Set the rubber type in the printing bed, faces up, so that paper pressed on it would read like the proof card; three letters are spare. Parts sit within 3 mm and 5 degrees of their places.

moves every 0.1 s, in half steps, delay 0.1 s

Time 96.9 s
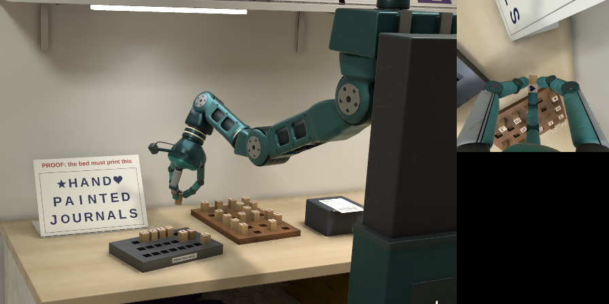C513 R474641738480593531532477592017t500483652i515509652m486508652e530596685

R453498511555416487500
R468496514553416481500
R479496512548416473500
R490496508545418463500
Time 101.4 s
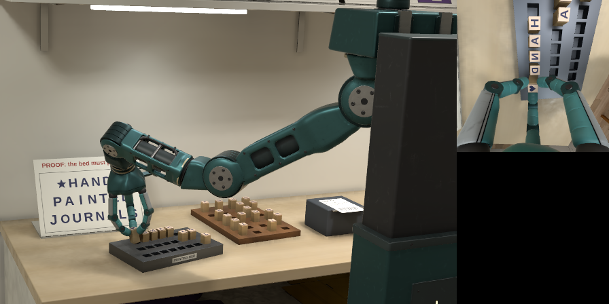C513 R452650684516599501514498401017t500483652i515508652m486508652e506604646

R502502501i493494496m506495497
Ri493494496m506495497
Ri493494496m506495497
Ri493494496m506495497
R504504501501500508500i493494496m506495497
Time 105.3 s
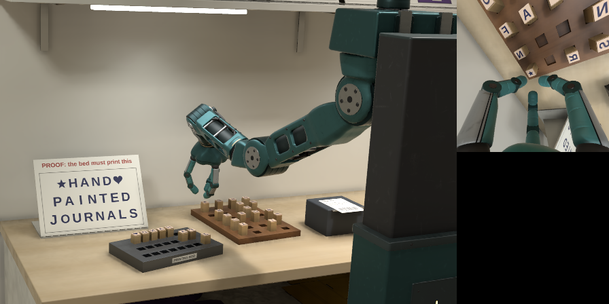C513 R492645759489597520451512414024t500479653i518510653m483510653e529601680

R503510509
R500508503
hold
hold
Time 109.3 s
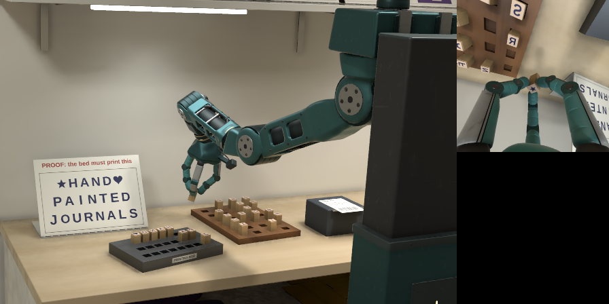C513 R486641746477596516408484464018t500483652i515508652m485509652e525594681

R449496503482590546500
R452496503480588547500
R457496502476586544500
R465496498472586544500
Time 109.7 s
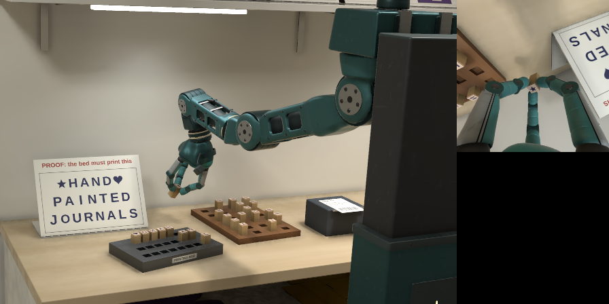C513 R474640746459587527421451537018t500483652i515508652m485509652e524587685

R472496491466586542500
R478496482458584539500
R485494472452582534500
R492494463446578528500
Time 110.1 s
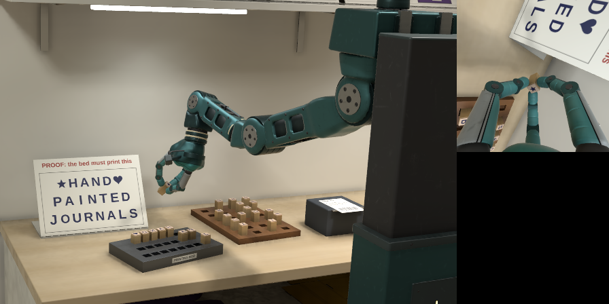C513 R468638744454582533475452584018t500483652i515508652m485509652e528589686

R502496448440576524500
R511498435434572517500
R526502421428570508500
R539504410427568500500
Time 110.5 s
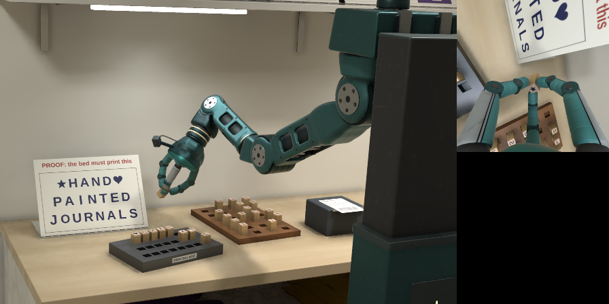C513 R469637731457588519531495595018t500483652i515508652m485509652e533600684

R546510410430572492500
R544514416436576487500
R530512433446584487500
R514508449454588490500
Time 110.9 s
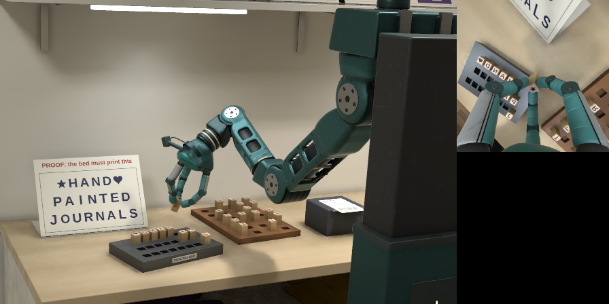C513 R478639713467594496576530558018t500483652i515508652m485509652e541615675

R501504460459592493500
R496502468461590493500
R496500475467580494500
R497500481473564496500
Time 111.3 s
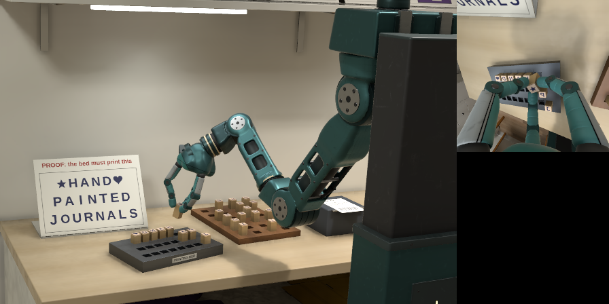C513 R478640705467594489594532490018t500483652i515508652m485509652e546625664

R496506488483542496500
R497510493491524496500
R500512497
R500510500
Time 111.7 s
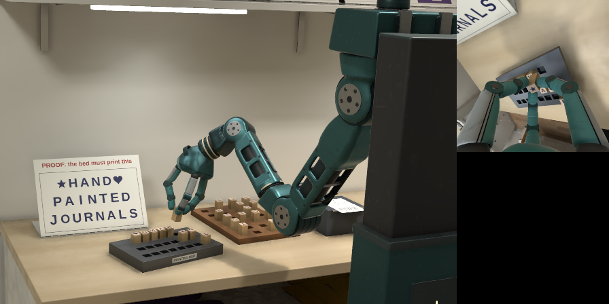C513 R478641702466593488588526460018t500483652i515508652m485509652e546628659

R500506500
hold
hold
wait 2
R500508500
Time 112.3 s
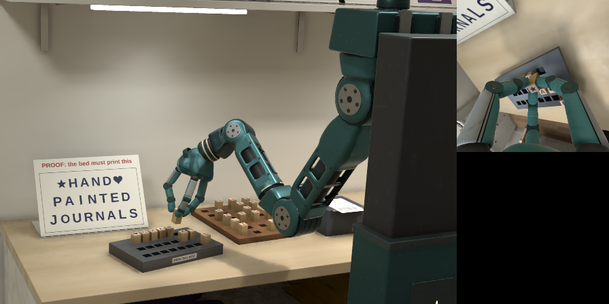C513 R478643702467593488588527461018t500483652i515508652m485509652e547629658

R498514499501502498500
R498522499
R500526500
R502524501
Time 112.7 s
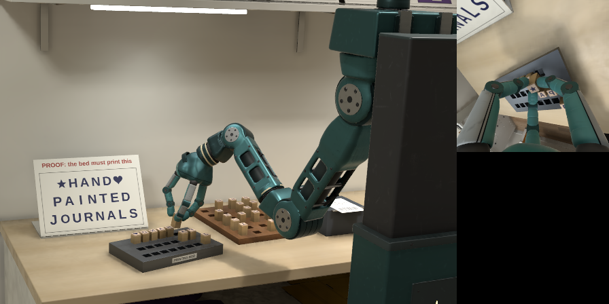C513 R478646702467594489588526460018t500483652i515508652m485509652e547629657

R502518501
R503512500
R504508498
R506504499
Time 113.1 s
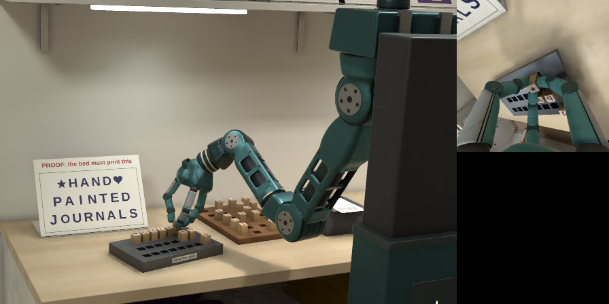C513 R478650702467594489588526460018t500483652i515508652m485509652e548631656

R504504501
R502504501499500494500
R497506500499500492500
Rt500505498m508495496
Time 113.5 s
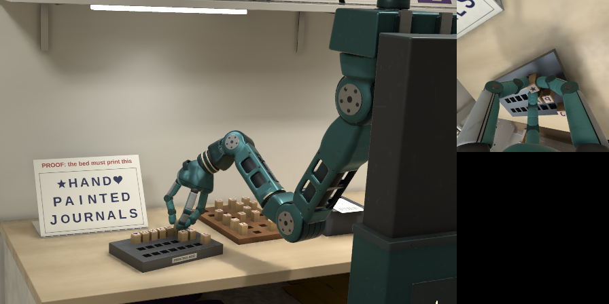C513 R479650702469594489588524460018t500483652i514508652m485509652e548631655

hold
Rt500504498i494498497m507495496
Rt500503499i495498498m506496497
R500500500i495498498
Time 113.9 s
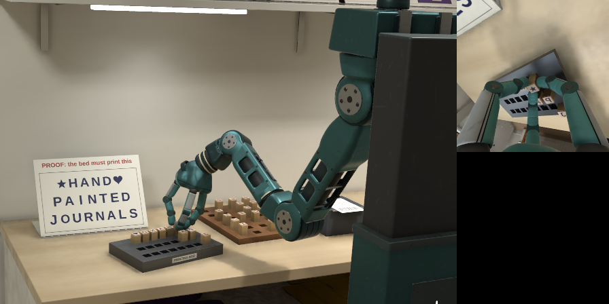C513 R478651702471595488589523460018t500483652i515508652m485509652e547630656

R496504499499500492500i495498498m505496497
R493508500497500483500t500504498i496498498m505496497
R490510500498500482500
R493512500500500483500t500503499i497499499m504497498
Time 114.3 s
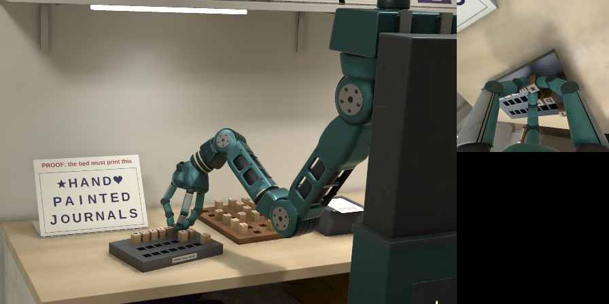C513 R478652702478597487590515460018t500483652i515508652m485509652e545629657

R496508499500500490500t500501500i499499500m501499500
Rt500499500i501500500m499500500
Rt500498500m499501500
Rt500498500i502501500m498501500
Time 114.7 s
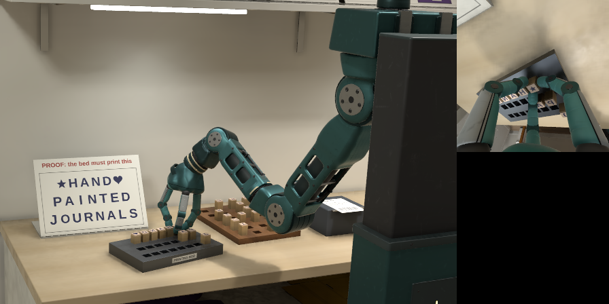C513 R477653702484598487591510460020t500482653i515509652m484509652e542627658

Rt500497500i502501500m498501500
Rt500497500i503502500m498501500
hold
Rm499501500
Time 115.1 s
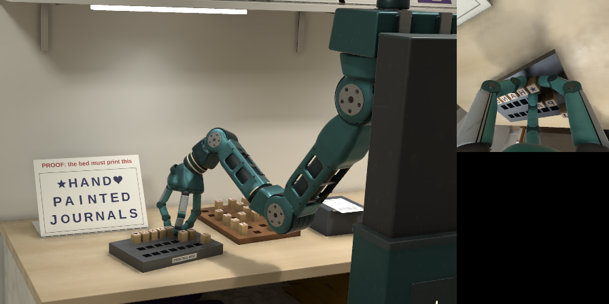C513 R477654702483598487591510460026t500478653i518510652m482510652e542627658

Rm499501500
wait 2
R500492500
R500482500
R502468501
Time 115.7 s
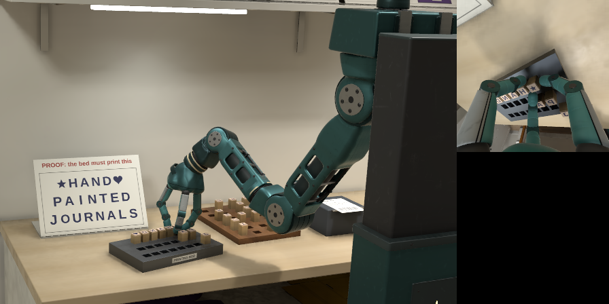C513 R477653702483598487591510460028t500478653i519511652m481511652e542627658

R503460502500494500500
R516464511506468502500
R530474521513438506500
R538482529516416511500
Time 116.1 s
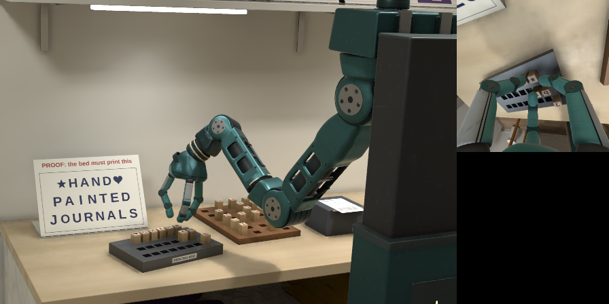C513 R479645704484598488596512475028t500478653i519511652m481511652e541625662

R538486536520406514500
R526486550525406517500t500504498i496497498m505497498
R511484564531412522500t500502500i499499500m501499500
R490480588546418525500t500503499i497498499m503498499
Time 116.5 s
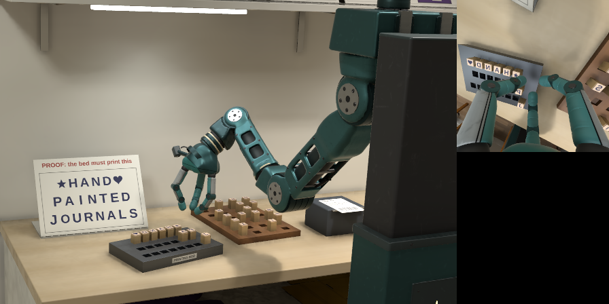C513 R486642713480598493588521542024t500479652i518510652m483510652e543619672

R473482608558424526500t500505498i494496497m506497497
R474488618567430515500t500499501i501501501m499501501
R483496615573434504500t500498501
R497502603575434491500
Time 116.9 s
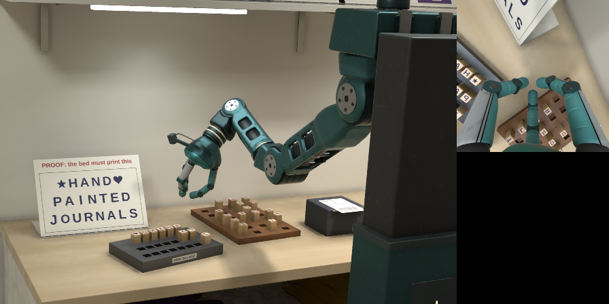C513 R481639736464591519550502587019t500482651i515509651m485509651e541606684

R510504590571430482500
R520504573565426473500
R528504558558424465500
R533506543549422458500
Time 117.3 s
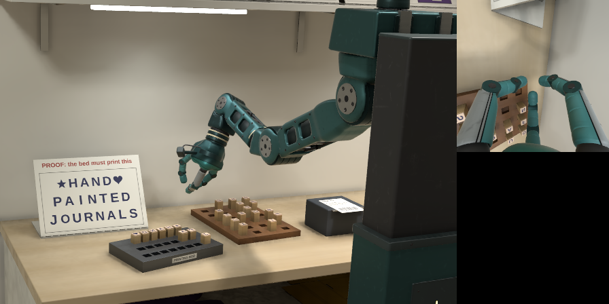C513 R484640755459582541497454589025t500479652i518510653m482510653e538596689

R539506532542418454500
R545506519532416451500
R552504509521416449500
R559502500511414446500
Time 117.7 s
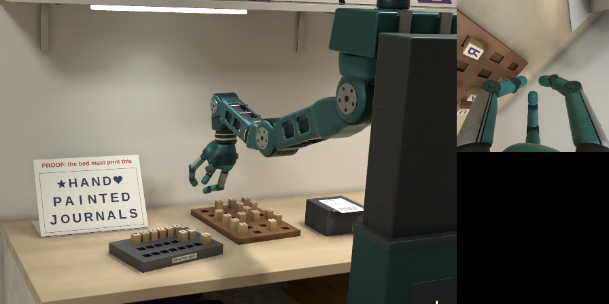C513 R492641760461584538435446553025t500479652i518510653m482510653e536591691

R563500490503414446500
R567500481497412449500
R569500475489412453500
R562500487489410463500
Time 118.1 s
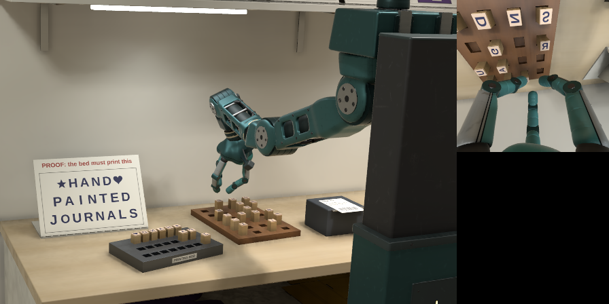C513 R506641757476596516403476498025t500479652i518510653m482510653e535591691

R553502505494406474500
R541504531501404484500
R531506553509400491500
R524506568515400496500
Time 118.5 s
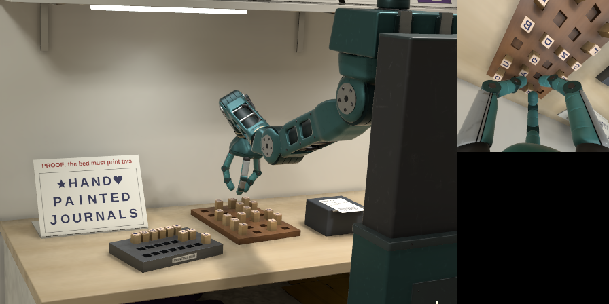C513 R517642760487599501424491436025t500479652i518510653m482510653e539596690

R521506571517402497500
R519508564516414499500
R515508555514430500500
R510514538510454500500
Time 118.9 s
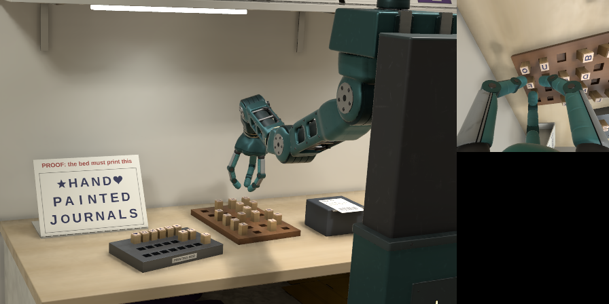C513 R521643772489599502474499403025t500479652i518510653m482510653e546596693

R505516521506476502500
R500516507503488502500
R499512502
hold
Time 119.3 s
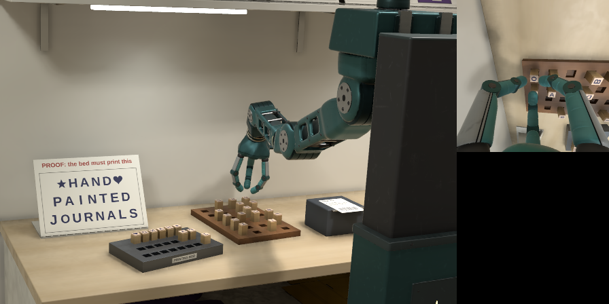C513 R523646778488599504498503400025t500479652i518510653m482510653e550594696

R500502500
hold
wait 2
R498510499
R498518499498500499500
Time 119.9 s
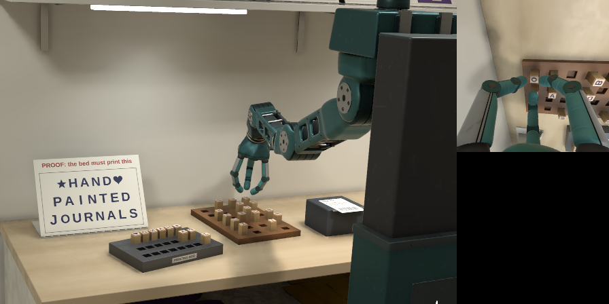C513 R523647778488599504498504400025t500479652i518510653m482510653e550594695

R500524500
R500524500
R501524498
R500520500
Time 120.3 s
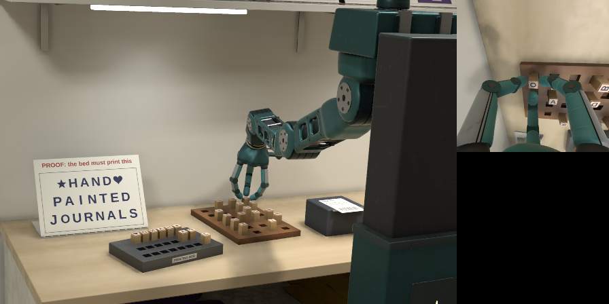C513 R522652778488599503498503400025t500479652i518510653m482510653e550593696

R500512500
R500506500
hold
hold
